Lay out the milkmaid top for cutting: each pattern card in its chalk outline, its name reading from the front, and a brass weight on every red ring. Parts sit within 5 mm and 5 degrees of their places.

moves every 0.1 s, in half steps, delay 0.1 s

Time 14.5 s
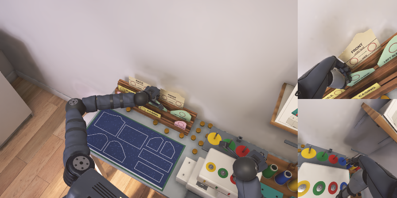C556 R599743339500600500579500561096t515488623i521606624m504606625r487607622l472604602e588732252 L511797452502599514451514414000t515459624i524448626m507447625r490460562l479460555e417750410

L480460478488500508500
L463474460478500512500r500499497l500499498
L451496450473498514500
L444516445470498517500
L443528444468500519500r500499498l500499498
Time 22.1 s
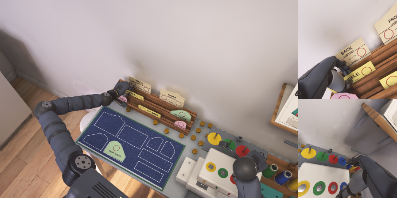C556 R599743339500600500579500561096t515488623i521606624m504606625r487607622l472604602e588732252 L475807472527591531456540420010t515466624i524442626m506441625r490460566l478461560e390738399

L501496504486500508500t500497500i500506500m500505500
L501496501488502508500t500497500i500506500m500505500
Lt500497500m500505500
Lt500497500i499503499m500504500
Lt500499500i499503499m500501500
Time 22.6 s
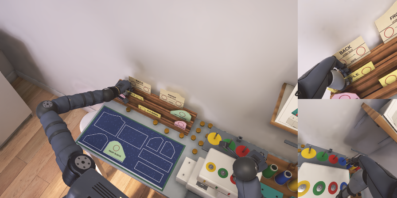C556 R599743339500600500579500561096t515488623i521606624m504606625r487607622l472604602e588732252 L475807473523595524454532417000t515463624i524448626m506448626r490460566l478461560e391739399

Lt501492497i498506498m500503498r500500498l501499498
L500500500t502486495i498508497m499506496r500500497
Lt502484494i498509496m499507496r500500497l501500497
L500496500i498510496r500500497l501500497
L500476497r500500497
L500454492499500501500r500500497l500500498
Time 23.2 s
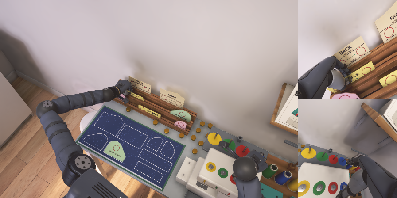C556 R599743339500600500579500561096t515488623i521606624m504606625r487607622l472604602e588732252 L475805473523595524454532417000t515462624i525450625m506449624r490460562l479461556e390738399

L511440474494498508500t501484494i496509497r500500497l500500498
L525440450489498515500
L537456425484498518500r500499497l500499498
L539480410479496519500
L539506404474496516500
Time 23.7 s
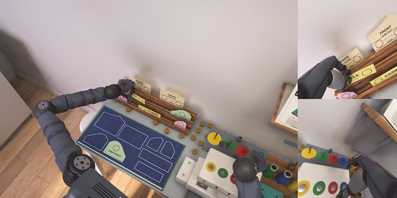C556 R599743339500600500579500561096t515488623i521606624m504606625r487607622l472604602e588732252 L481793457510599513453516413000t514462624i524451625m506449625r490459558l478460553e390737399

L536522404471496513500i498507497r500499499l500499499
L535530405470496512500
L536534407468496510500
L538534408468498510500r499499499l500499499e544516524
L538534408470500512500
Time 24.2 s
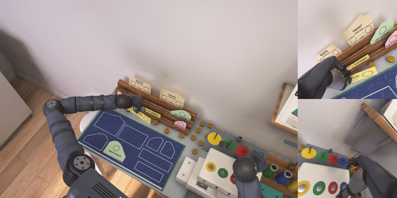C556 R599743339500600500579500561096t515488623i521606624m504606625r487607622l472604602e588732252 L490801430499599486456487411000t514462624i523452625m506449625r490458557l478458551e399742404

L540534408470500512500
L540536408470500512500
L542532410471502513500
L543530408471502513500
L545530407471502513500e572530516
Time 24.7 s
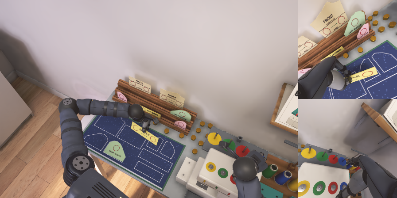C556 R599743339500600500579500561096t515488623i521606624m504606625r487607622l472604602e588732252 L501809404488591460458459419000t514462624i523452625m506449625r489458556l478458551e415750410

L545530407471502513500t503483494i499504499e576530511
L545530410473502514500e578532507
L542530412473502514500e573532503
L533524429477502510500
L523516451486500508500
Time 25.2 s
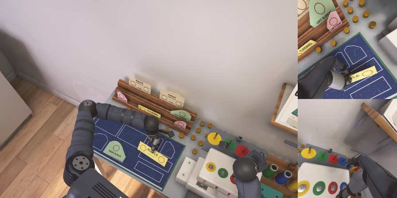C556 R599743339500600500579500561096t515488623i521606624m504606625r487607622l472604602e588732252 L511817380477576439463435433000t514462624i524451625m506449625r489458556l478458551e434758411

L511508476493500504500
L503502492
hold
hold
L500504503500496503500
L501510504500492508500
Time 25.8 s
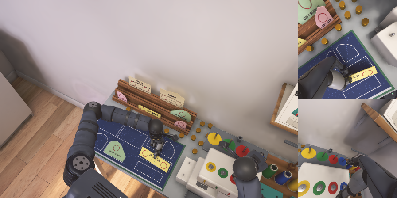C556 R599743339500600500579500561096t515488623i521606624m504606625r487607622l472604602e588732252 L513818377475574437465432435000t514462624i524451625m506449625r489458556l478458551e437759411

L501516504498488513500i498505498
L503518506498486513500t504483494
L503514503500490511500
L501510501500494508500t503487495i499504498m500505497
Lt501495498i500501499m500502499
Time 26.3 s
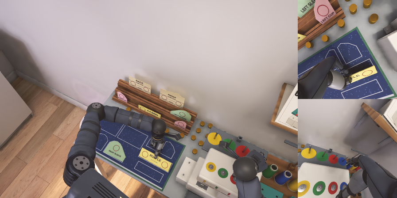C556 R599743339500600500579500561096t515488623i521606624m504606625r487607622l472604602e588732252 L513821378474570434479429433000t514462624i523451625m506449625r489458556l478458551e441761410

Lt500501500i500499500m500499500
L500500500500498500500t500502500i500497501m500498500
Lt500502500i501492502m500496500
Lt500503500m500495500
Lt501504500i500493499m500494500r500500503l501502503
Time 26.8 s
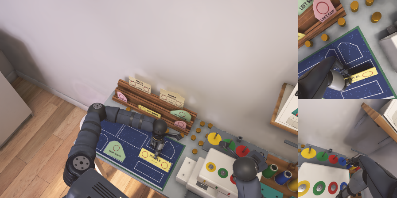C556 R599743339500600500579500561096t515488623i521606624m504606625r487607622l472604602e588732252 L513822378474570433480428433003t514466624i523449626m506446625r489458556l478458551e441761410

Lt501502500i500491500r500501504l500501503
Lt501499500i501491500m500497501r500500505l500501504
Li501495500r500500504
L500500500501500499500r500500503l501502504
L499500499514500492500
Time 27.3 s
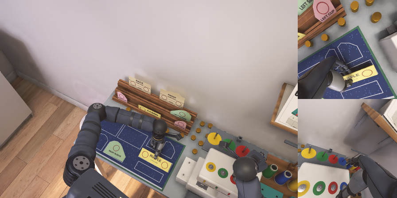C556 R599743339500600500579500561096t515488623i521606624m504606625r487607622l472604602e588732252 L513822378475570433480429433013t515467624i524439626m506440626r490458562l478460556e441761410

L496502496527500486500r500500502l501501503
L496502493535500482500r500500502
L497504497535500482500
L509504516535500482500r500501501
L521498538532500481500
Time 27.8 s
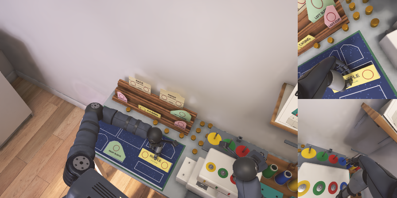C556 R599743339500600500579500561096t515488623i521606624m504606625r487607622l472604602e588732252 L513823379486588454472452417012t515467624i524440625m506440626r490458565l479461559e438761410

L525478545519500488500r500501501
L521458540
L513466523
hold
L500500500
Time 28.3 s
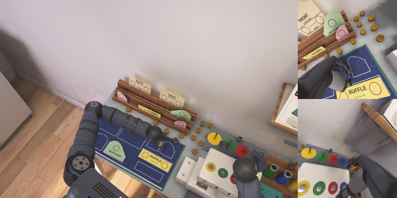C556 R599743339500600500579500561096t515488623i521606624m504606625r487607622l472604602e588732252 L519817388492593465469464412012t515467624i524440625m506440626r490460566l479461559e438758411

hold
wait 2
L505482520506502497500t500502500i500498500m500498500
L510464543512504492500
L513448561516504488500e480468508
L516440573519504485500
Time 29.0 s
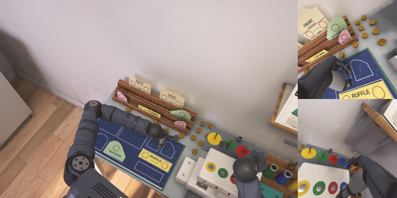C556 R599743339500600500579500561096t515488623i521606624m504606625r487607622l472604602e588732252 L520813394495595470466470411015t515468624i524438625m506438626r490460566l479461559e436755412

L518434579522506485500
L518434579522506485500
L518434579522506482500
L517434577522506482500
L515432578523504484500
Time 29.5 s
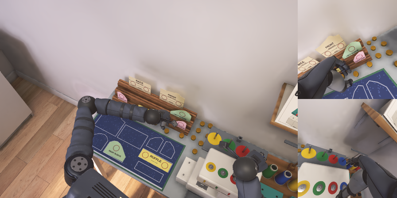C556 R599743339500600500579500561096t515488623i521606624m504606625r487607622l472604602e588732252 L526795416508599489458494409016t515469624i524438625m506438626r490460566l479461559e430748413

L517432577523504484500
L517434577522506482500
L517438577522506482500e486484499
L518448581522506482500e489488500
L518462584522506482500e492494500
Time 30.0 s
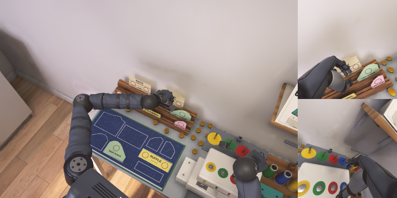C556 R599743339500600500579500561096t515488623i521606624m504606625r487607622l472604602e588732252 L531778438523597508455519413016t515469624i524438625m506438626r490460566l479461559e427744413

L516484570519506485500
L514500550512504489500
L507506526
hold
L500500497501500499500
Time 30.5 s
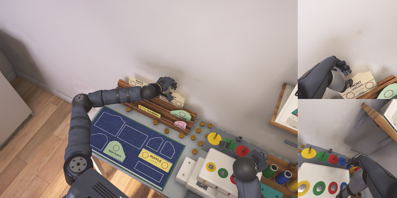C556 R599743339500600500579500561096t515488623i521606624m504606625r487607622l472604602e588732252 L534775452533593518454532417016t515469624i524438625m506438626r490460566l479461559e427745413

hold
hold
L499518501
L500536503499500499500
L500542500
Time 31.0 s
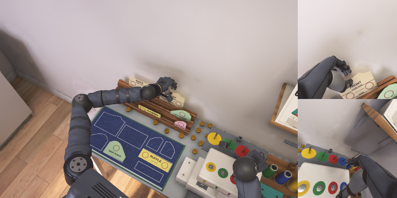C556 R599743339500600500579500561096t515488623i521606624m504606625r487607622l472604602e588732252 L534777452533592518454533418016t515469624i524438625m506438626r490460566l479461559e426746413

L500534500497500500500t500496500i500504500m500505500
L500520497491500505500t500495500i500505500m500506500
L499504496486500508500t500495500i500506500m500506500
L497498494484500509500t500496500i500506500m500506500
L496496496486500508500t500496500i500506500m500506500
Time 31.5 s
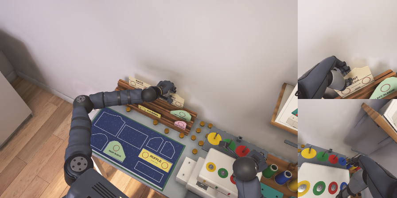C556 R599743339500600500579500561096t515488623i521606624m504606625r487607622l472604602e588732252 L534783452530595511453525415005t515464624i524443626m506444626r490460566l479461559e428747413

Lt500496500i500506500
Lt500499500i499503500m500501499
Lt501493497i499503498m500503497r500500499
Lt501487495i498506497m500506496r500500497l501500498
Lt502481492i498506496m499508496
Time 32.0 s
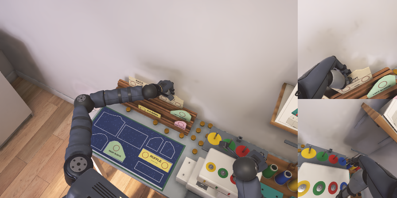C556 R599743339500600500579500561096t515488623i521606624m504606625r487607622l472604602e588732252 L534783451528596506453519414000t515462624i524449626m506449625r490460565l479461559e428746413

Lt502482493m499506497r500500497l501500497
L500496500t502482493i498507496m499507497r500500497
L499478499t502483494l501500497
L492456497499500501500m500508497r500500497
L467446500493498504500
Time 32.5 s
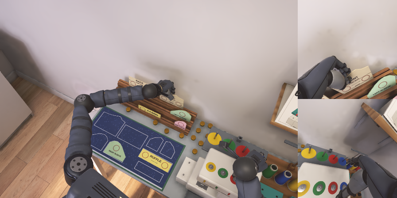C556 R599743339500600500579500561096t515488623i521606624m504606625r487607622l472604602e588732252 L533780451527596506453519414000t515460624i523448625m506449625r490460561l479461555e428745413

L442448502484498506500i498509497r500499497l500500498
L421466500475498512500
L412486497470500514500e452474492
L413510491467500517500r500499498l500499499
L417526487467500517500
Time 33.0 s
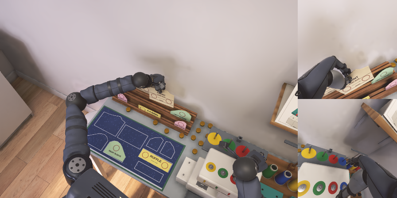C556 R599743339500600500579500561096t515488623i521606624m504606625r487607622l472604602e588732252 L515771450519597488453498412000t515461624i523448626m507449625r490459558l479461553e417739411

L418538485467502517500
L420542487468502519500
L421546488468502519500r499499499l500499499
L421550488468502519500
L421554491468500519500
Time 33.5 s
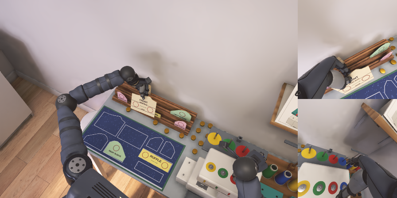C556 R599743339500600500579500561096t515488623i521606624m504606625r487607622l472604602e588732252 L493782445503591459455464418000t515461624i523448626m507449625r490458556l478459551e408740408

L422556493467500520500
L421560494468502519500
L422562496468502519500
L421564497468500519500
L421566497468500519500
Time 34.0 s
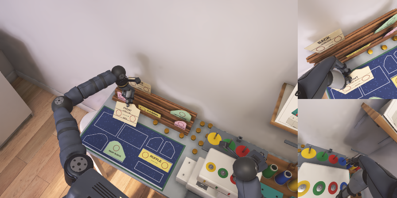C556 R599743339500600500579500561096t515488623i521606624m504606625r487607622l472604602e588732252 L471797442488574433463434434000t515461624i523448626m507449625r489458556l478459551e406742407

L422570498469500520500
L425568498471502519500
L439554499477502513500
L459538500484500509500
L480520499491500505500
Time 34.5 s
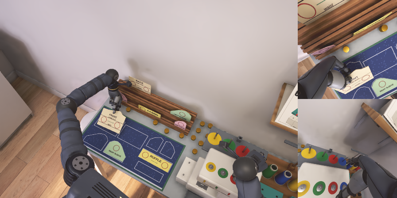C556 R599743339500600500579500561096t515488623i521606624m504606625r487607622l472604602e588732252 L452813441478552417474415454000t515461624i523448626m507449625r489458556l478459551e410748408

hold
L500498500
hold
hold
hold
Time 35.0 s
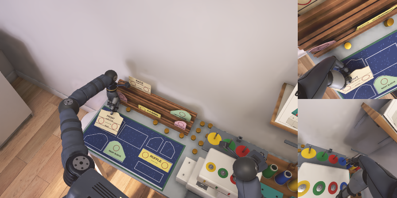C556 R599743339500600500579500561096t515488623i521606624m504606625r487607622l472604602e588732252 L450815441477549416476414456000t515461624i523448626m507449625r489458556l478459551e411748409

L503512503497504503500
L504522507494506505500i499507497r500499500l500499500
L507526507493508507500
L504522504494506505500t501487496i499505498m499506497e538510509
L501512501497504503500t500496499i499502500m500502499r500501500l500501500
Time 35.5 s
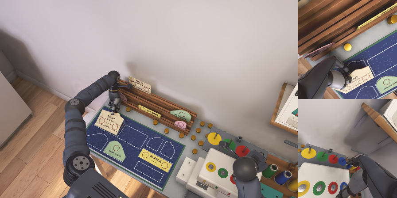C556 R599743339500600500579500561096t515488623i521606624m504606625r487607622l472604602e588732252 L451819443471544415477411461000t515461624i524448626m507449626r490457556l478458551e419752410

Lt500501500i499499500m500499500
L500500500t500502500i500498500m500498500
Lt500503500i500496500m500497500
Lt500504500i500495500m500496500
Lt500504500i499494500m500493500r500500503l501500503
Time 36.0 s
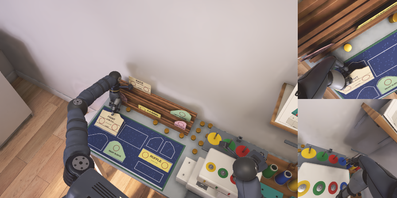C556 R599743339500600500579500561096t515488623i521606624m504606625r487607622l472604602e588732252 L451820443471544415477411462005t515465625i524444626m507445626r490458556l477459551e420752411

Lt500502500r500501503l501501503
Lr500501507l501502506
Lm499499500l500500504
L499500499501500499500l500500503
L497502497514500492500r500500502l501500502
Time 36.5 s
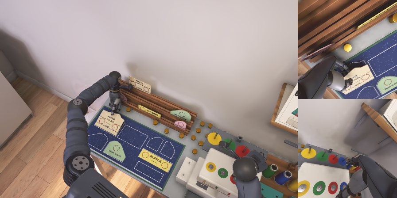C556 R599743339500600500579500561096t515488623i521606624m504606625r487607622l472604602e588732252 L451820443471545415477411461012t515467625i523440626m506440626r490459563l478460557e419751410

L496504496527500486500r500500502
L495500494533500483500
L499500496535500482500r500500502l500500501
L512500516533500480500
L521498535533498480500
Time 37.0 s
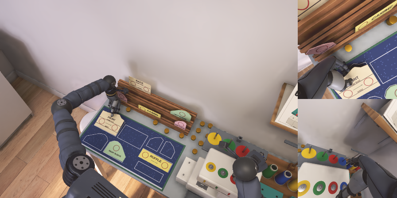C556 R599743338500600500579500561096t515488623i521606624m504606625r487607622l472604602e588732252 L451821444479571432464430438012t515467625i523440626m506440626r490459566l478461559e402745405

L517472530535498482500
L507448513532500481500
L499456501522500488500
hold
hold
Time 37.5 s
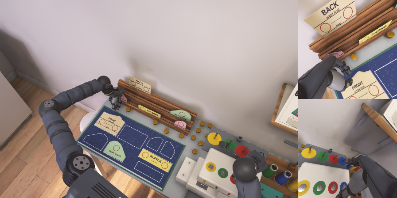C556 R599742338500600500579500561096t515488623i521606624m504606625r487607622l472604602e588732252 L454814448489586450457451424012t515467625i523440626m506440626r490459566l478461559e393739401

hold
hold
L510476502509500495500t500502500i501498500m500498500
L522450509519500491500
L535432520529500490500
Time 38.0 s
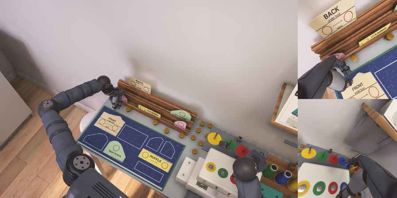C556 R599743339500600500579500561096t515488623i521606624m504606625r487607622l472604602e588732252 L456810450492589455456457422015t515468625i524438626m506438626r490459566l478461559e391738400

L545424532534498487500
L556422540535498484500
L560426548535500484500
L563432551535502484500
L566436554535502484500
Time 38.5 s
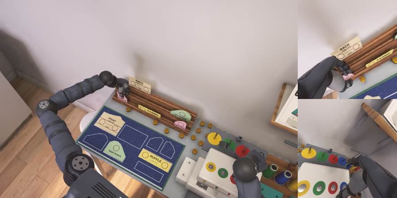C556 R599743339500600500579500561096t515488623i521606624m504606625r487607622l472604602e588732252 L470792461503598483453486413016t515469625i524438626m506438626r490459566l478461559e391737399

L567442555535500484500
L567454555535500484500
L556472546529500487500
L541486536519500491500
L522496521510500496500
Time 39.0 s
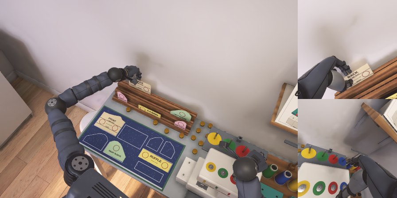C556 R599743339500600500579500561096t515488623i521606624m504606625r487607622l472604602e588732252 L488780476517598512452519414016t515469625i524438626m506438626r490459566l478461559e400740405

L507500507504500499500
hold
hold
L499518499
L499534499
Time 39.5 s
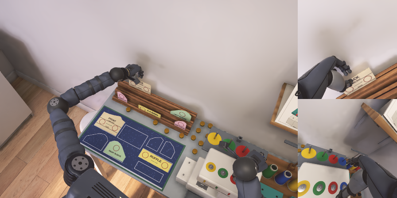C556 R599743339500600500579500561096t515488623i521606624m504606625r487607622l472604602e588732252 L489781477518597514452521414016t515469625i524438626m506438626r490459566l478461559e401741405

L497540500
L497534500t500495500i500506500m500505500
L497520497497500503500t500494500i500507500m500506500
L499506496493500504500t500494500i500508500m500506500
L500500497493500504500t500495499i500508499m500506499
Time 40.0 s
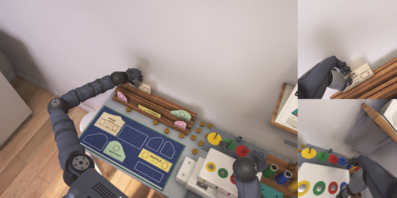C556 R599743339500600500579500561096t515488623i521606624m504606625r487607622l472604602e588732252 L488788477516598511452518414005t515463625i524444626m506443626r490459566l478461559e401742405

L500500497493500504500t500495500m500506500
Lt500497500i499503499m500505500
Lt501494498i498504499m500501499r500500499
Lt501487494i498507497m500503496r500500497l501500498
Lt502483492i498509496m499506495
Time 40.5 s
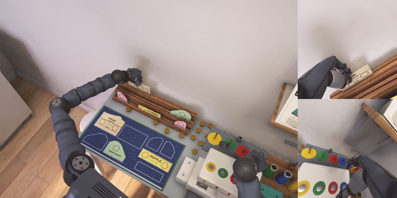C556 R599743339500600500579500561096t515488623i521606624m504606625r487607622l472604602e588732252 L488788476514599508452514413000t515461625i524448626m506447626r490459566l478461559e402742406

Lt502484494r500500497l501499497
Li497510496r500500497
L499496499r500500497l501500498
L499476499r500500497l500500498
L499458493497500500500
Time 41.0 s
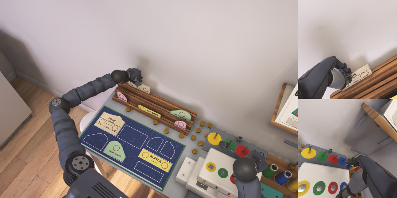C556 R599743339500600500579500561096t515488623i521606624m504606625r487607622l472604602e588732252 L488787476514599508452514413000t515460624i524448626m505448624r490459561l479460555e402742406

L500464473488500505500r500499497l500500498
L498482453478500512500e505488506
L499504443471500516500r500499497l500499498
L500520441468500516500
L500536438467500517500
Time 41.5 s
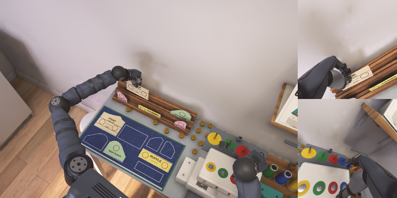C556 R599743339500600500579500561096t515488623i521606624m504606625r487607622l472604602e588732252 L487784464504599488452492413000t515460624i524449626m505447624r490458557l478459552e404740407

L497540438468500519500t502484494r500499499l500499499
L497542438468500519500
L497544438467500517500
L498544439467500517500
L497546440468500519500
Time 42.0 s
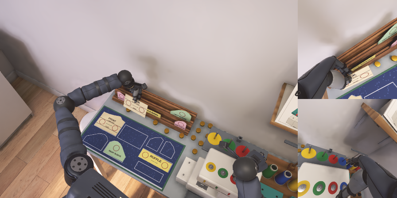C556 R599743339500600500579500561096t515488623i521606624m504606625r487607622l472604602e588732252 L486795446489591460456459420000t515460624i524449626m505447624r490458556l478458551e408743408

L495548439468500519500
L497548438467500517500
L497548438467500517500
L497548438470500517500
L498548439470500517500
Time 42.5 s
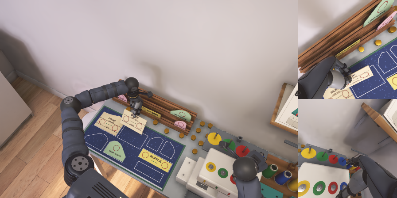C556 R599743339500600500579500561096t515488623i521606624m504606625r487607622l472604602e588732252 L484808428475572435465431437000t515460624i524449626m505447624r490458556l478458551e414747410

L495548442470500517500e527516505
L496540452474502513500
L498524469483500508500
L499512484491500505500
L500504494
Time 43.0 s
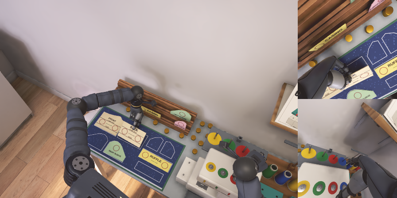C556 R599743339500600500579500561096t515488623i521606624m504606625r487607622l472604602e588732252 L483816417468555423474416452000t515460624i524449626m505447624r490458556l478458551e420751411

hold
hold
L501510504496498504500
L503520506493494510500
L504522507491494511500m500506498
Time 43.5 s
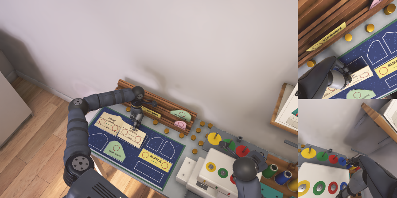C556 R599743339500600500579500561096t515488623i521606624m504606625r487607622l472604602e588732252 L483818417467551421477414454000t515460624i524449626m505447624r490458556l478458551e422752411

L503518506493494510500t501488495i498507497m500504498
Lt500496499i499502499m500502499
Lt500501500i500499500m500500499
L500500500499500501500t500502500i500498500m500498500
L500500500t500503500i500497500m500497500
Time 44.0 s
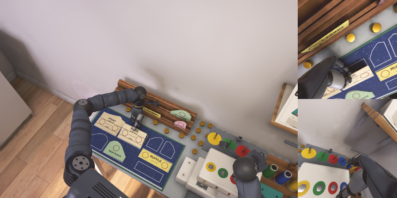C556 R599743339500600500579500561096t515488623i521606624m504606625r487607622l472604602e588732252 L484820418467547418483411457001t514462624i524447626m505446625r490458556l478458551e426754411

L500500500500500500500t500504500i500496500m500496500
Li500493500m500496500r500500503l501502502
Li500495500r500501504l500501503
Lt501501500m501498501r500500505l500502506
Lr500501504l500500504
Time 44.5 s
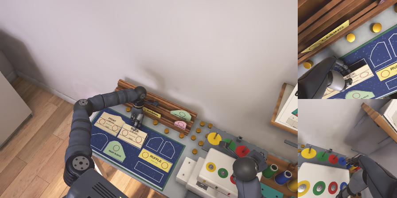C556 R599743339500600500579500561096t515488623i521606624m504606625r487607622l472604602e588732252 L484820418467547418483411457011t515466624i524440626m506441625r490458560l478460555e426754411

L501500499501500499500r499500503l500500502
L500500497514500492500t500501500l500500502
L496502496527500486500r500500502
L495502494535500482500
L497500497535500482500r500500502l501500501
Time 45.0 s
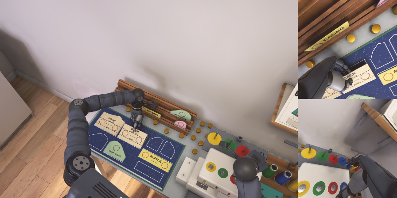C556 R599743339500600500579500561096t515488623i521606624m504606625r487607622l472604602e588732252 L483821417472562427475422443012t515467624i524440626m506440626r490459564l478460558e418752410

L511500517533500480500r500501501
L521498535533500480500r500501501
L516472529535500482500r500501501l500501501
L505448512532500481500
L500458500519500488500
